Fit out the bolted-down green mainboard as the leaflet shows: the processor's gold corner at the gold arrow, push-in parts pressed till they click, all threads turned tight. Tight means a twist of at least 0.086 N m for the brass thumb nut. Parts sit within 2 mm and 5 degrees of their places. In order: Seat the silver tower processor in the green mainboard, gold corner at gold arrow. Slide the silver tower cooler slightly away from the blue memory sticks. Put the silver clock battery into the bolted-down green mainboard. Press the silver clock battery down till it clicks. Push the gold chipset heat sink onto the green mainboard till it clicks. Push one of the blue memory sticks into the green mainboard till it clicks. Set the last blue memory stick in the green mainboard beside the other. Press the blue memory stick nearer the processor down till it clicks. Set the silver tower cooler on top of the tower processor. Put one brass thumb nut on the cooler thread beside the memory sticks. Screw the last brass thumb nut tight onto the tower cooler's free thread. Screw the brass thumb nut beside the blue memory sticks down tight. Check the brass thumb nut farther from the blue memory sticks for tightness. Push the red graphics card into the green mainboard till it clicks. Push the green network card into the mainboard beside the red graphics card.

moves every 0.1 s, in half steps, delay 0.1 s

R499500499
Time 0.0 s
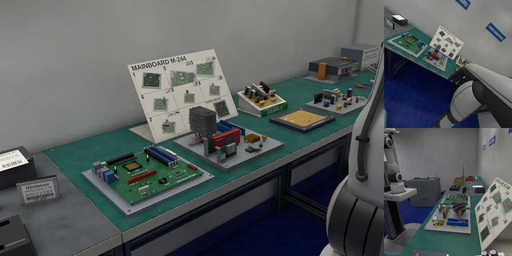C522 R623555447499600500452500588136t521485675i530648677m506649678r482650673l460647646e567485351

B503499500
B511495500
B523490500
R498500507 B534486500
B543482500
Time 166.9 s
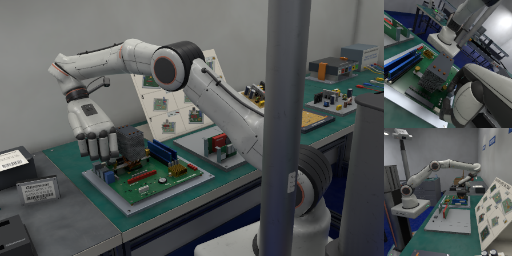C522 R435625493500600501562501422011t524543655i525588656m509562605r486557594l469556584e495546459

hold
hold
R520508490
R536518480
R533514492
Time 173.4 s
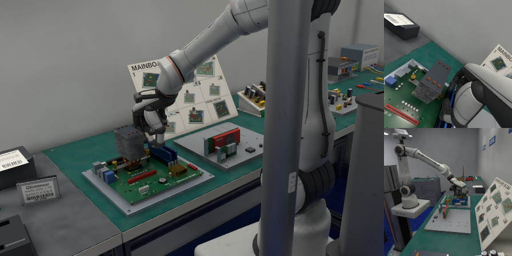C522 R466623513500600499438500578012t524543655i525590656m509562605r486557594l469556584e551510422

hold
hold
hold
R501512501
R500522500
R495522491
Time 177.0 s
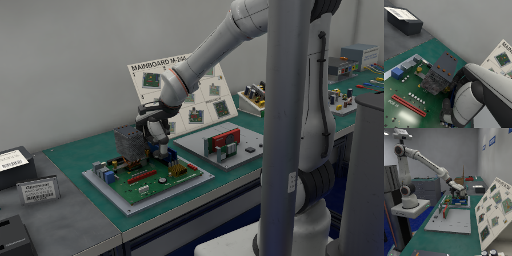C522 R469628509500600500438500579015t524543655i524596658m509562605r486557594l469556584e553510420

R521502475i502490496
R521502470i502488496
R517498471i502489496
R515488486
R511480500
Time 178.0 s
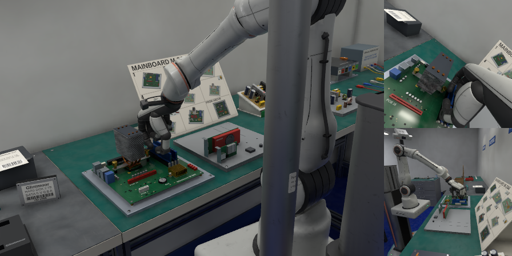C522 R468626511501600499438501578011t524543655i525589656m509562605r486557594l469556584e550510423

R482512489
R499504482
R511500482
R515498489
R516498496
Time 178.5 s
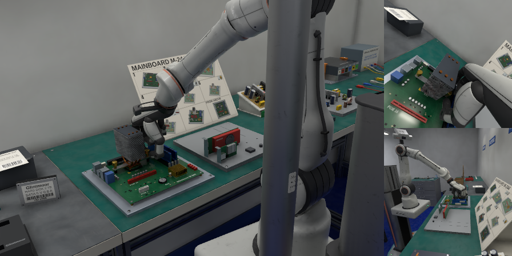C522 R466628509500600500438500579013t524543655i524592657m509562605r486557594l469556584e551510422

R517500498i500497499
R517500495i500495499
R516502494
R515502489i501492498
R516502482i501491497
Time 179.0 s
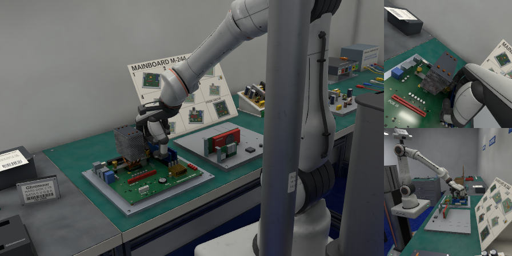C522 R469628509500600500438500579014t524543655i524595658m509562605r486557594l469556584e553510420

R520502474
R521502470i502489495
R517498471i502490496
R515488484i501493497
R510480499
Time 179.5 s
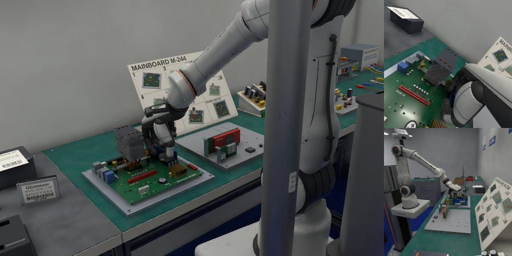C522 R474628504499600500439500579011t524543655i525588656m509562605r486557594l469556584e558510414

R490482525i500499500
R474488543i499504502
R479496530i499505502
R493498510
hold
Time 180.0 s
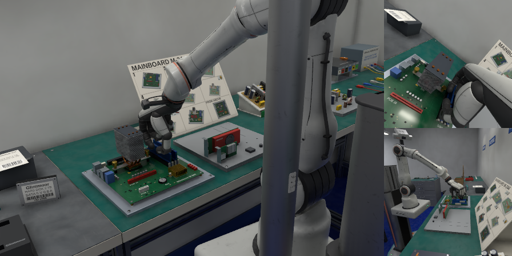C522 R470625510500600499438501578010t524543655i525588656m509562605r486557594l469556584e554510419

R503498500
Ri500501500
R499500501
R484508509
R471516516
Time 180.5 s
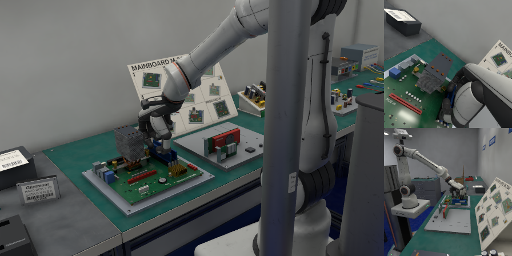C522 R470625510500600500438500579012t524543655i525590656m509562605r486557594l469556584e552510420

R471518504
R482510489
R499504482
R511500482
R515498489
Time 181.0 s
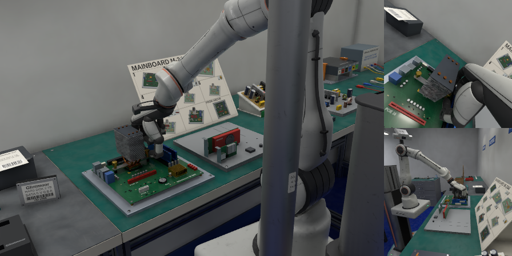C522 R465628510500600500438501579012t524543655i525590656m509562605r486557594l469556584e551510422

R514500498
R516500499i500496499
R517500495
R517500492i500494499
R515502489i501493498
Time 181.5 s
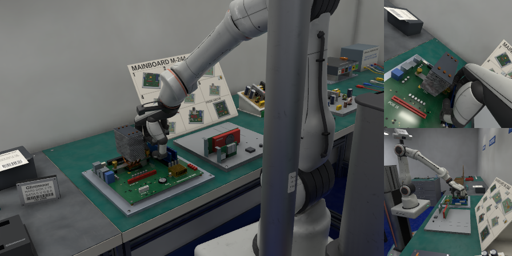C522 R468628509500600500438500579014t524543655i524595658m509562605r486557594l469556584e552510420

R516502482i501491497
R521502475i502490496
R523502468i502488496
R517500471i502489496
R515488486
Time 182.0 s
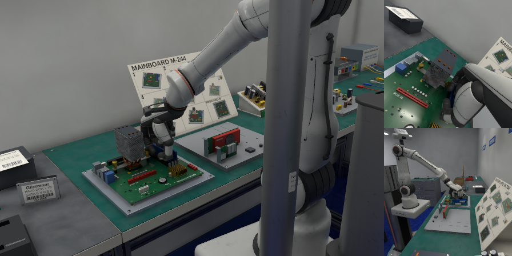C522 R473628505500600500439500579012t524543655i525590656m509562605r486557594l469556584e557510416

R511480500
R491482522i500499500
R471490543i499505502
R460506542i499506502
R462516527
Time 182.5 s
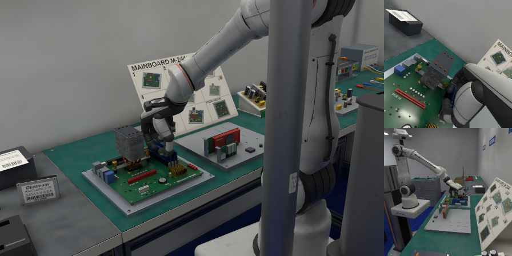C522 R470625510500600499438501578010t524543655i525587656m509562605r486557594l469556584e552510420

R471516504
R482510489
R498504483
R511502482
R515498489
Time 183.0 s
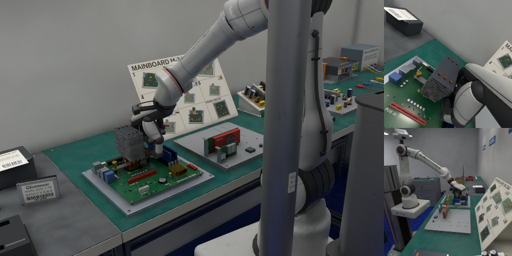C522 R465629510500600500438501579012t524543655i525590656m509562605r486557594l469556584e550510422

R516498496
R518500499i500497499
R519500497i500496499
R516500494i500494498
R513502488i501493498
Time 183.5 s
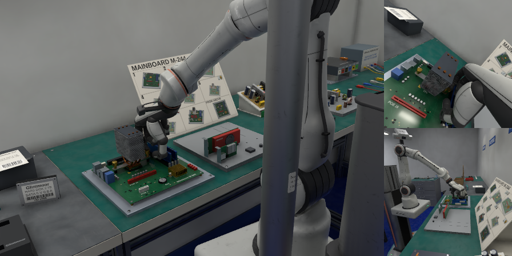C522 R468628509500600500438500578014t524543655i524595658m509562605r486557594l469556584e552510421

R516502482i501492497
R521502475i501490497
R524502470i502488496
R521500470i502487495
R515488484i501491496
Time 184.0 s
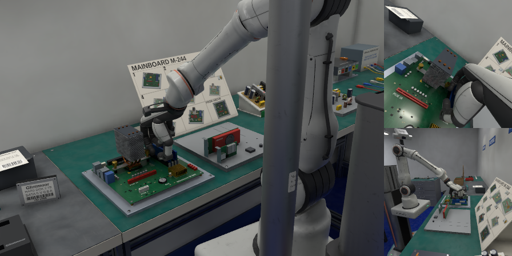C522 R473628505500600500439500579012t524543655i525590657m509562605r486557594l469556584e557510416

R510482499
R490482525i500499500
R470490544i499505502
R460504542i499506503
R462516527i499505502
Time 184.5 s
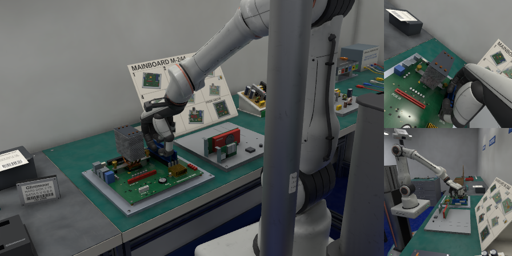C522 R470625510500600499438501578010t524543655i525586655m509562605r486557594l469556584e552510421

R471516504
R482512489
R499504482
R511502482
R515498489
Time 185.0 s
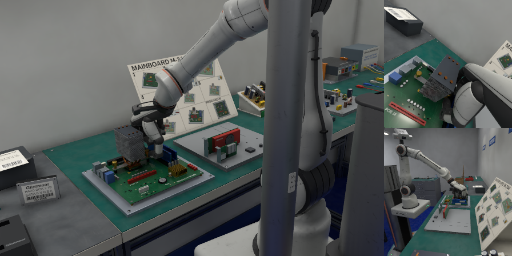C522 R465629510500600500438501579012t524543655i525590657m509562605r486557594l469556584e550510422

R516498496
R517500498
R517500495i501495498
R516500494i501494498
R516502491i501492497
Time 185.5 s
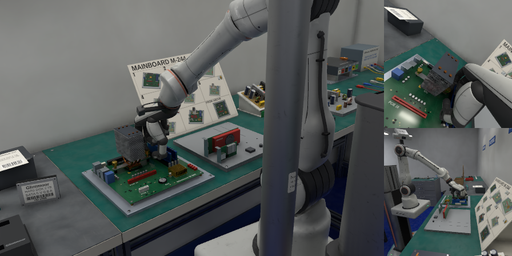C522 R468628509500600500438500578015t524543655i524595658m509562605r486557594l469556584e552510421

R519502482i501490497
R522502474i502489496
R524502470i502487496
R521500470i502486495
R515488484i501491496
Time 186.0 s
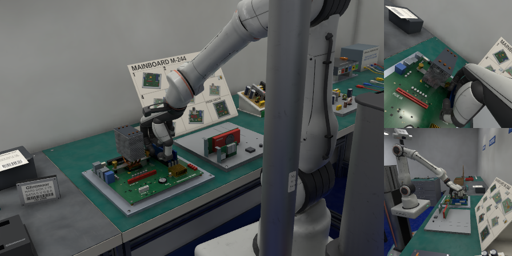C522 R473629505500600499439500579012t524543655i525590656m509562605r486557594l469556584e556510416

R510482499i501492497
R490482525i500498499
R473488541i499505502
R477494532i499507503
hold
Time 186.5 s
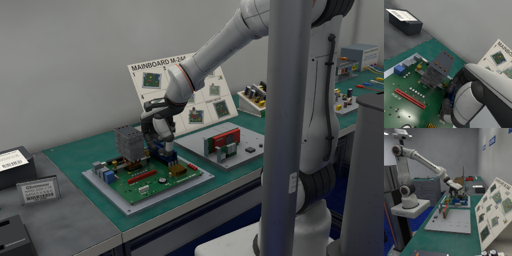C522 R471625510500600499438501578009t524543655i525586655m509562605r486557594l469556584e553510419

hold
hold
R484510509
R470518517
R471518507
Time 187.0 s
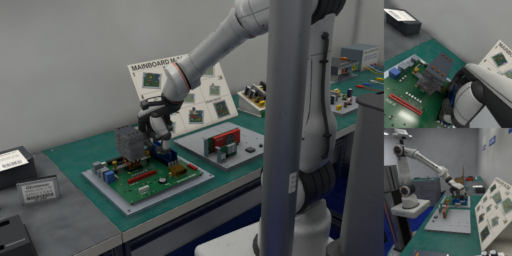C522 R468626511500600499438501579011t524543655i525590656m509562605r486557594l469556584e550510423

R481510491501500501500
R498504480
R512502481
R513498488
R513500493
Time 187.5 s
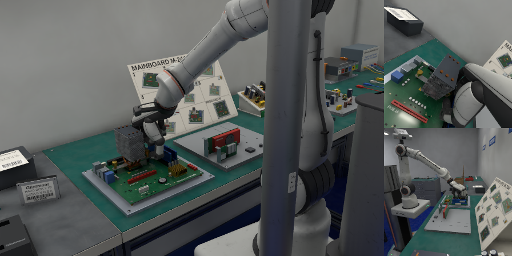C522 R466628509500600500438500579013t524543655i525592657m509562605r486557594l469556584e551510422

R514502492
R515500489i500495498
R516502485i500493498
R519502482i501490497
R521504481i501487496
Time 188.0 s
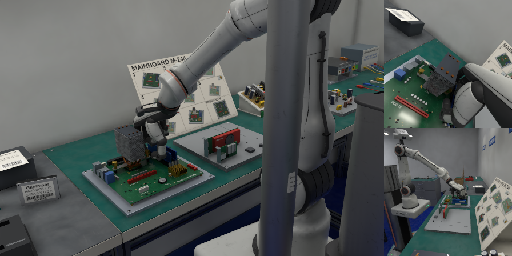C522 R467628508500600501438499578017t524543655i523599659m509562605r486557594l469556584e553510420

R521506478i502483495
R522506477i503479493
R522506474i504475492
R524508473i505471490
R525510471i506466488
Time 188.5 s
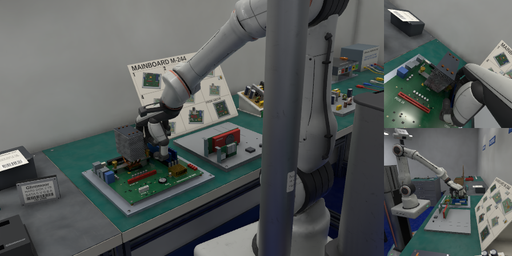C522 R469627506499600501438499579021t524543655i522608661m509562605r486557594l469556584e555510417

R529510479i507462485
R528508483i507460483
R513492496i504478487
R504480513i499506504
R487480531i496517509
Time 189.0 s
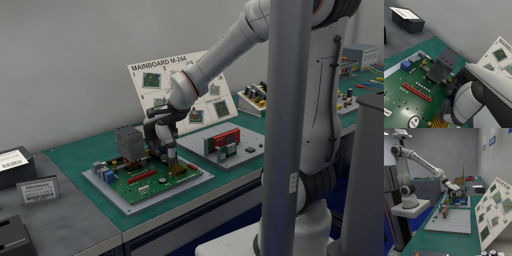C522 R475627504500600500438500579001t524543655i529569645m509562605r486557594l469556584e558510414

R470490541i496519510
R462506538
R462516524
R471516504
R482510489
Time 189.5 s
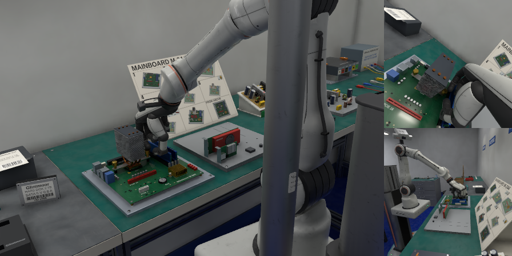C522 R466628512500600499438501579011t524543655i525589656m509562605r486557594l469556584e549510424

R499504482
R512502481
R513498488
R513500493i500499500
R514502492
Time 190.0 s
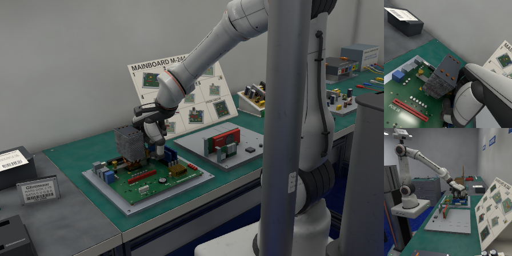C522 R466629509500600500438500579013t524543655i524593657m509562605r486557594l469556584e551510422

R516500488i500495499
R518502487i501493498
R518504484i501490497
R521504481i502487496
R524506478i502484495
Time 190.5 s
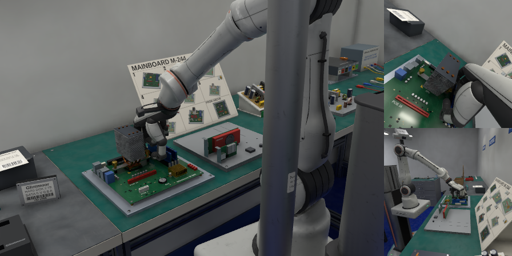C522 R467628507500600501438499578017t524543655i523601660m509562605r486557594l469556584e553510419

R525506477i503479493
R525508474i503475491
R527510473i504470489
R529510476i505466487
R535510482i506461485
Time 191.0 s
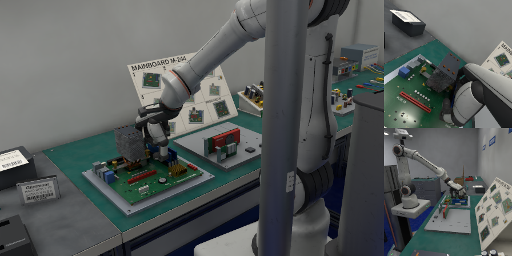C522 R469627505499600501438499578022t524543655i522610661m509562605r486557594l469556584e556510417

R539508486i508457483
R532498487i508457481
R507480505i503487492
R486482529i497513507
R468492543i496519510
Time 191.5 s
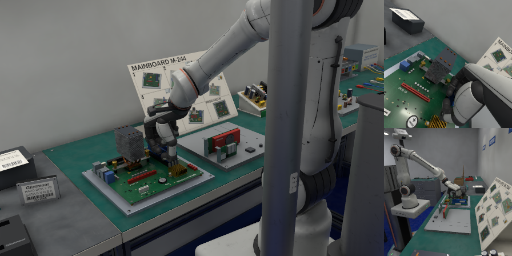C522 R474626505499600500438500579001t524543655i529569644m509562605r486557594l469556584e556510415

R460504539i496517510
R461514525i498509505
R473516503i499505503
R484512488
R499504482i500501500
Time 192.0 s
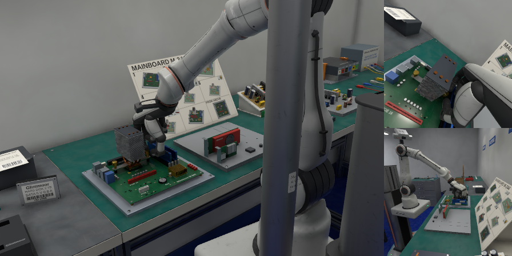C522 R465628511500600499438501579012t524543655i525590656m509562605r486557594l469556584e549510424

R511500482
R513498488
R513500493
R513500493i500496499
R515500489
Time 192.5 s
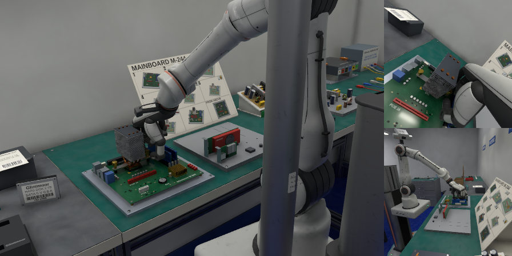C522 R466629509500600500438500578014t524543655i524595658m509562605r486557594l469556584e551510421

R516502485i500493498
R519504482i501490497
R521504481i502487496
R524504478i502483495
R525506477i503479493
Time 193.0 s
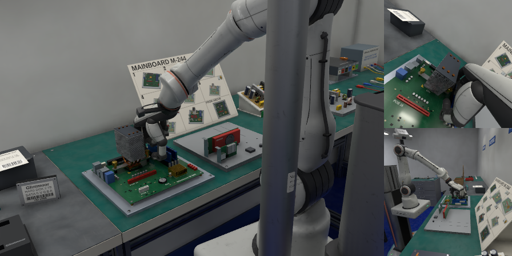C522 R468628507499600501438499578019t524543655i523604660m509562605r486557594l469556584e554510419

R527508476i503474492
R528510474i505470489
R531510474i505465487
R532510479i507461485
R532508484i508457483
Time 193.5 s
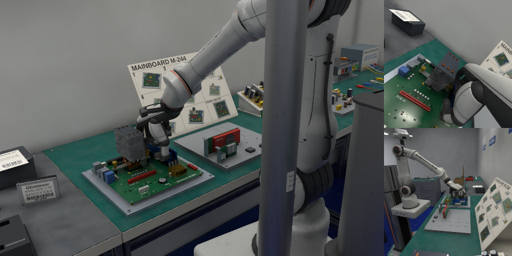C522 R471627506499600501438499579022t524543655i521609662m509562605r486557594l469556584e556510416

R523498487i507462482
R505482506i501494496
R487482531i497515508
R473488541i496519510
R478494529i497516509
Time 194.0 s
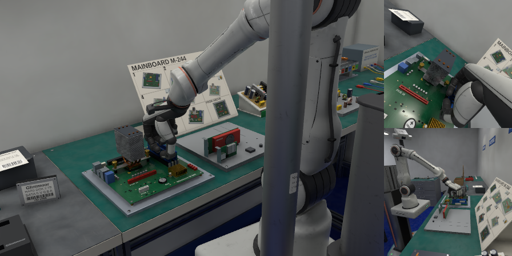C522 R472626507500600500438500579005t524543655i527578651m509562605r486557594l469556584e554510418

hold
Ri499503502
hold
hold
hold
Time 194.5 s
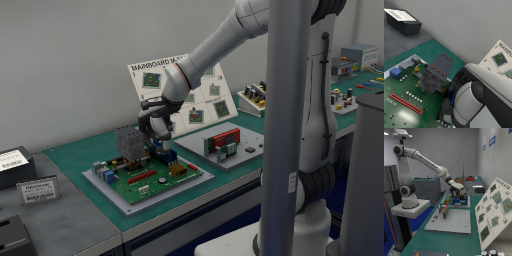C522 R470625510500600500438500579011t524543655i525589657m509562605r486557594l469556584e554510419

hold
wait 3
R484508509t500503499i500498499
R470516517499498501500t501505498i501496498m500500498r500500498l501500498
R475516512494492503500t500502500i500498500m499500500r499500500l501499500
R491506502494486505500t500503499i500497499m500500498r500500498l500500499
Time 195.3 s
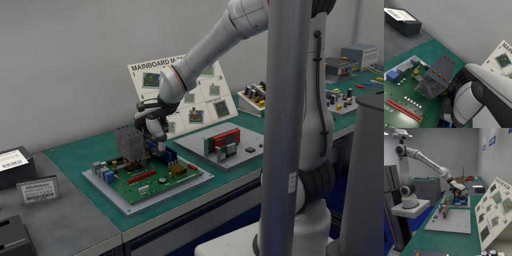C522 R466628512499600498436501577006t525546653i525587656m509562604r486557593l470556583e549510424

R499500499493484507500t500499501i500501501m500500502r500500501l500500501
R499500499491482508500l500500501
R499500499490480509500
R497500497490480509500
R497502497490478512500
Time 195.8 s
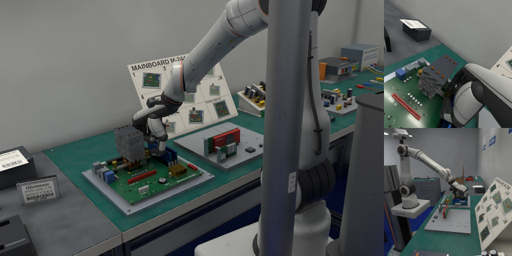C522 R464628511494599489423502564008t525546654i525588657m509561606r486557594l470556584e547511428

R497502500490478512500
R499500499491482511500
R499500499495488507500
hold
hold
